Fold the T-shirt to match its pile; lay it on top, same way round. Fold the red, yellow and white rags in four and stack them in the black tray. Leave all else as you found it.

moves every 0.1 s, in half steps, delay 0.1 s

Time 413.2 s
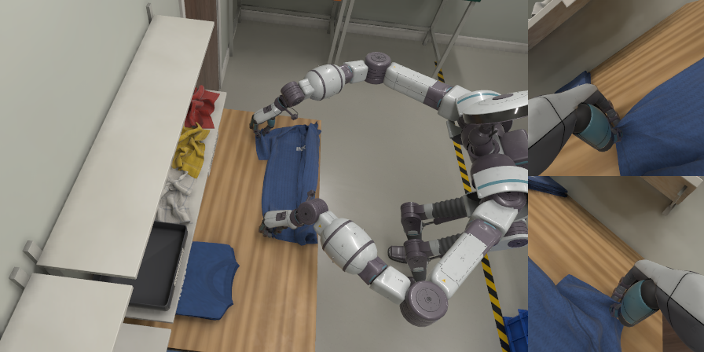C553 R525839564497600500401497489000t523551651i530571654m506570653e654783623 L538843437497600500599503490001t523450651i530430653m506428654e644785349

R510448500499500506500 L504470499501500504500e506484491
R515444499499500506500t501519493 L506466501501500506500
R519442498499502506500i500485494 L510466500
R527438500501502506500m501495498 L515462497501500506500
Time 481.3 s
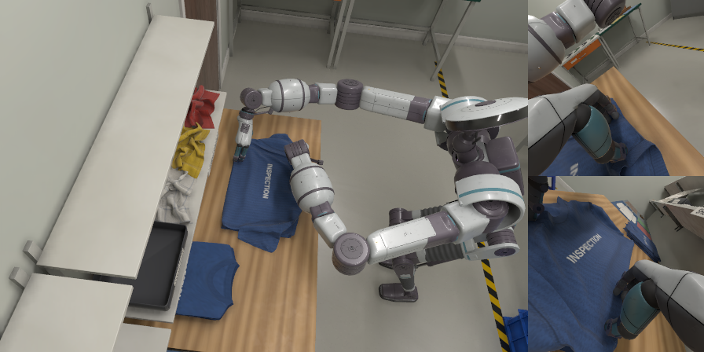C553 R501845537484599502483499401055t521520653i530596654m506596654e618794586 L566845522500600500482500402055t521480653i530404654m506404654e595791392

Ri500500501 Li500500501
hold
hold
Rm499500500 Li500500499
Rt501501500i501500500
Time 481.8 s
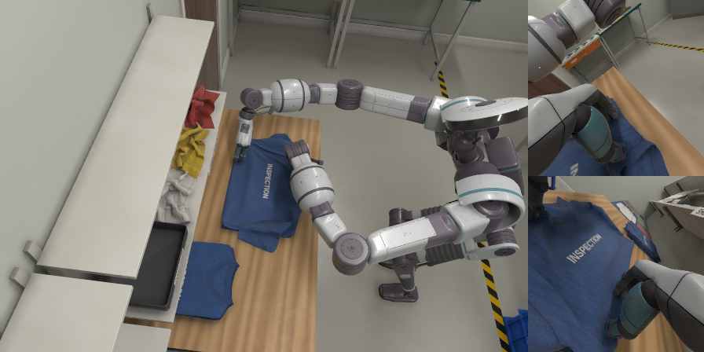C553 R502845537484599501483499401055t521520653i529595655m506596654e619795586 L566845522500600500482500402055t521480653i530405655m506404654e595791392

R498508500
Rt501502500i500498499m500498500 Lt500498500i500502500m500502500
Rt500503500i500496499m501499500 Lt500496500m500501500
Rt500507499i500494499m501498499 Lt501491499i500505500m500503500
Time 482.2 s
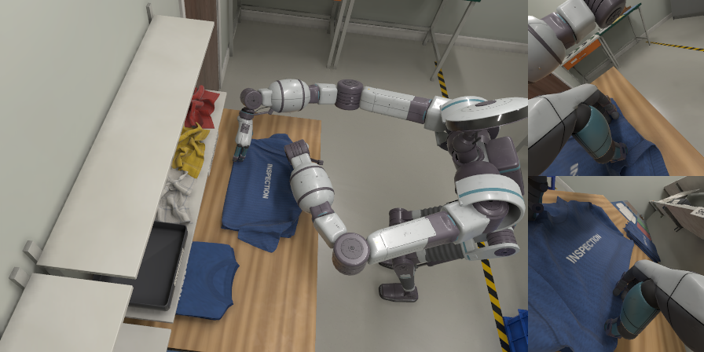C553 R501845537484599501483499401053t521521653i530594654m505595654e618795586 L566845522500600500482500402054t521479653i530405654m506405654e595791392

Rt501510499i500492499m500497499 Lt501486498i500508499m500505499
R500506502t501512498i500491499m500496499 Lt501485498i500510499m500506499
Rt501513498i500490499m500495500 Lt500488498i500509499m500506499
Rt501512498i500491499m500495500 Lm500505500
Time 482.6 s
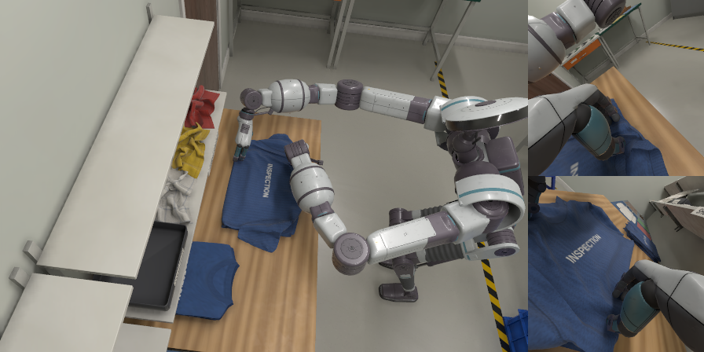C553 R502845537484599501483499401035t522533651i530586654m506590653e618795586 L566845522500600500482500402031t522464651i530414654m506411653e595792392

Rt500507499i500493499m500496500 Lt500498500
Rt500503500m500497500 Lt500502501
Rt500499501i500497500 Lt500503501m500502500
Rt500498501m500499501 Lt500502501
Rm500499501 Li500501501
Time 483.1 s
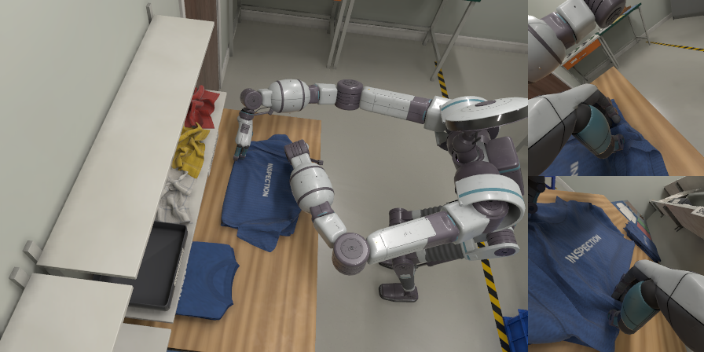C553 R502845537484599501483499401025t522538652i529581653m506585654e618795586 L566845522500600500482500402027t522464652i530417654m506415653e595792392

Rt500500501i500497500m500498500 Lt500499500i500502500m500502500
Rt500501500m500498500 Lt500493499i500505499m500504500
Rt500504500i500495500m500497500 Lt501490497i500508498m500505499
Rt500507499i500493499m500496500 Lt501487497i500510498m500505499
Rt500510498i500492498m500495499 Lt501487496i500510498m500506499
Rt501510497i500491498m500495499 Lt501489497i500508498m500505499
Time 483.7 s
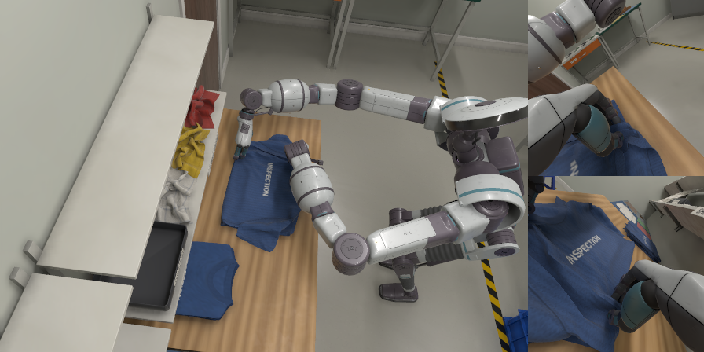C553 R502845537484599501483499401016t522542652i529576654m506581654e618795586 L566846522500600500482500402011t523454650i530425652m506420653e595792392

Rt501508497i500493498m500496499 Lt501490497i500507498m500505499
Rt500506499i500494499m500497500 Li500507498
Rt500507498i500493498m500497499 Lt501490497i499508498m500504499
Rt501509497i500491497m500496499 Lt501489497i499509498m500505500
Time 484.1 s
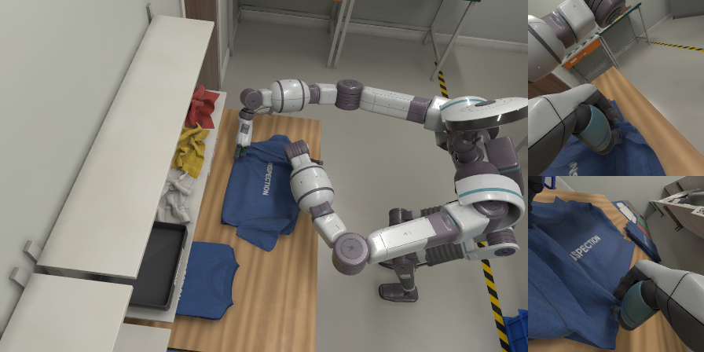C553 R502846537484599502483499401006t522548650i529572653m506576653e618795586 L566846522500600500482500402005t523451649i530426652m506424652e595792392

Rt501511496i500490497m500495499 Li499510497m500505499
Rt501511496i500489496 Lt501487496i500511497m500506499
Rt501512496i500488496 Lt501486495
Rt502513495i500487496m500497499 Li500512496m500506498
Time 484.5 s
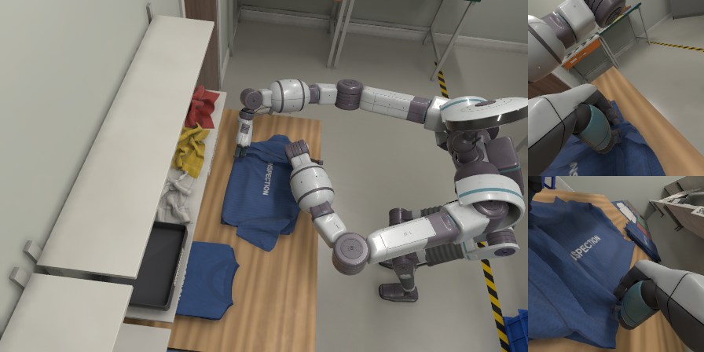C553 R502846537484599502483499401002t522550650i530571653m506572652e618795586 L566845522500600500482500402004t523451650i529427653m506425653e595791392

Rt502514495 Lt501485495
Li500512496m501506498
Rt502515495i499487495m500498500
Ri499486495m500498500 Li500513496m501507498
Lt501484494
Rt502515494i500485495m500497499
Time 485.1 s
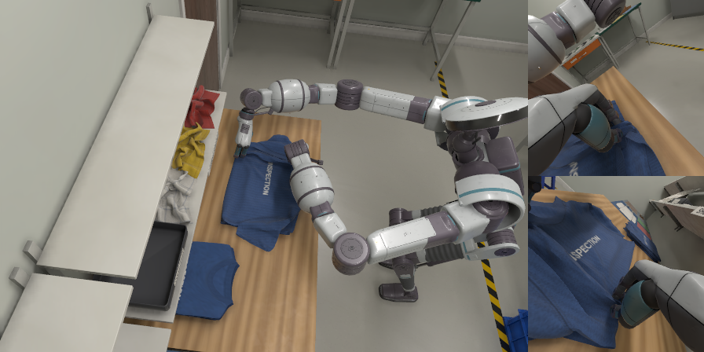C553 R502845537484599502483499401000t522550650i530570654m506568652e618795586 L566845522500600500482500402003t523451651i530428654m506427654e595791392

Rt502516494 Li499514495m500507497
Lt501483494
Ri499485494
Rm500497499
Lm500507497
Rt502517494
Ri499484494
hold
R500502502 L500502500500502502500
R500496502500502500500m501497499 L500496500
R500486500 L502486500502502502500
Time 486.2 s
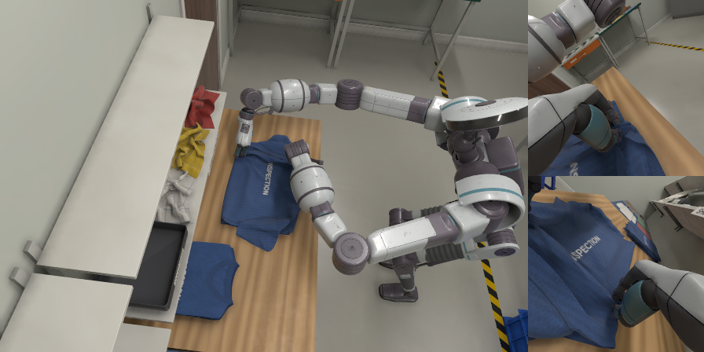C553 R502845537484599502483499401000t521551651i529571654m506568652e619794586 L566845522499600500481500402003t523451651i529428654m506427654e595791392

R502476498500502500500t503517493i500483494 L504476501501502504500t501482493
R503464497500502500500e504480511 L506466499501502504500
R505456497e505474513 L509458498500502502500
R505450495t502518493 L509452496
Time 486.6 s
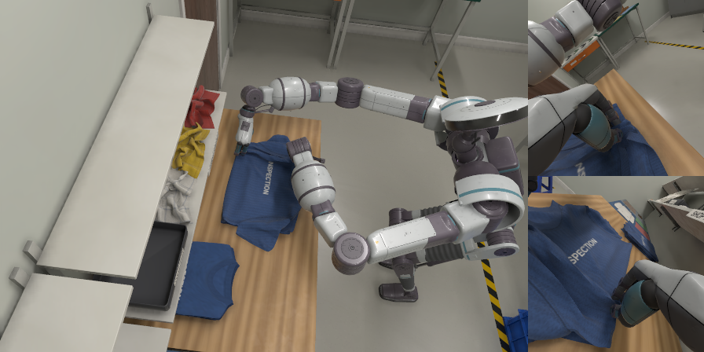C553 R502839537484599502481499402000t522550651i531569655m506568652e619791588 L567839522497600501479500402003t523451651i529428654m506428654e594788391

R508446494m500496499 L507446497
R508442492 L509440498500498500500m501507497e497464493
R510434490500498500500t502519493 L513436497e498458491
R513430489500496500500i498483494 L515430495500496500500
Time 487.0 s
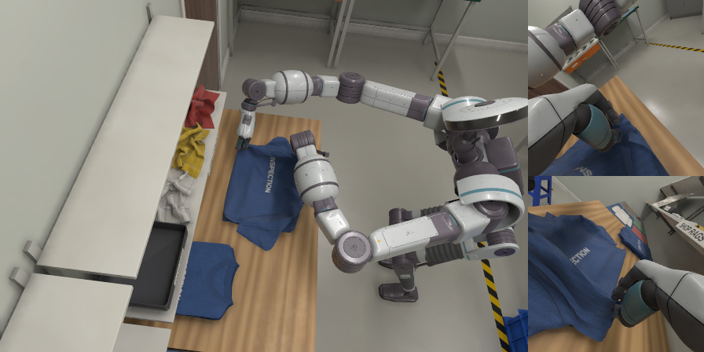C553 R504827535484599502482499402000t522550651i531569655m506567652e619786590 L569827522497600500480500402003t523451651i529428654m506428653e594781389

R513426487500496500500 L515428497500496500500
R513426489500496500500i499483493m500496498e496462501 L515426497500496500500
R512428492t503520492i500482493e497458503 L513426497
R513426495500498498500m500496498 L513424499500498500500
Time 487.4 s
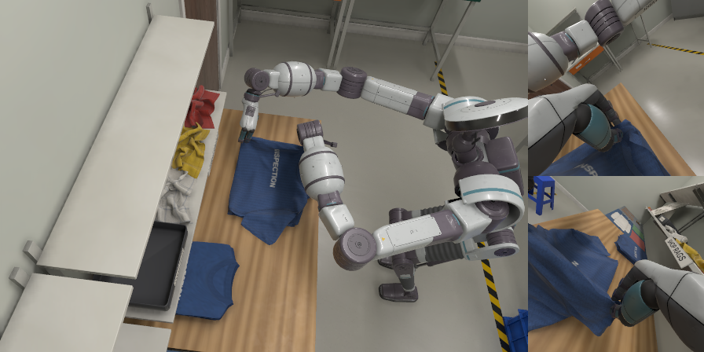C553 R506813533484599502484499401000t521550652i529569655m506567653e619780591 L572814521496600500482500402003t523451651i529428654m506428653e594775388

R515428497500498498500i499483493 L514428501e500460502
R515426499500498500500 L516426502500498500500e499458504
R514424501 L516424502e501456504
R516424502500498500500 L518424504e500460508
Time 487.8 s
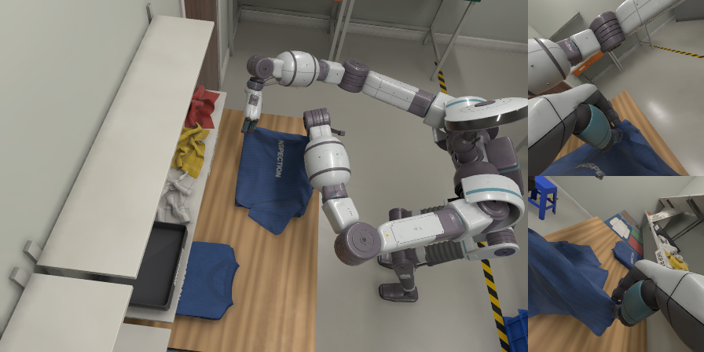C553 R509797532484599502485499401000t521550652i530568655m506566652e619772591 L575797521496600500484500401003t523451651i529428654m506428653e594766389

R516418500 L517420506500498498500e499458512
R516426502500498500500 L518424504i500515495e502456509
R514422501 L515420505
R516418502 L515420505
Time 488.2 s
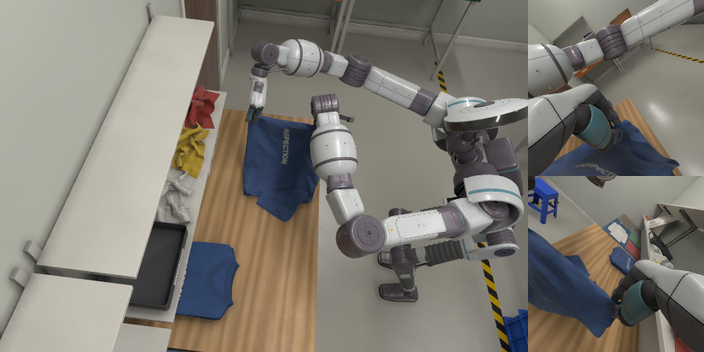C553 R512781532484599501487499401000t521550652i530568655m506566652e619764592 L578781522497600500485500401003t523451651i529428654m506428653e594757391

R518428502 L517428506500498500500
R514424503502498502500 L517424508e505454515
R514426503 L517426508t501481493e507450514
R516426504e502454492 L517426506
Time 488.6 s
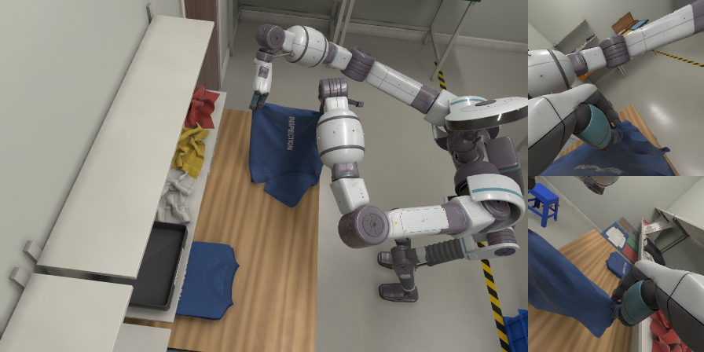C553 R516762533482598502488499401000t521550652i530568655m506566652e619754590 L582762523497600501486500401003t523451651i529428654m506428653e595745395

R518428504 L517426506
R517422506 L516424510m500507497
R517430508 L516430510500498500500i500515494
R514430509 L514430511
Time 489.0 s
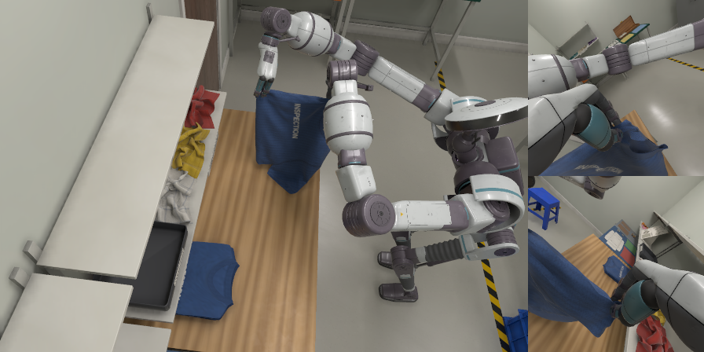C553 R520746534482598502488499401000t521550652i530568655m506566652e620744588 L586746525497600501486500401003t523451652i529428654m506428654e596736399

R514430509502498500500e507452485 L516428512
R516428510 L516428512
R516430510 L518430510
R514440509 L516440512e513458523
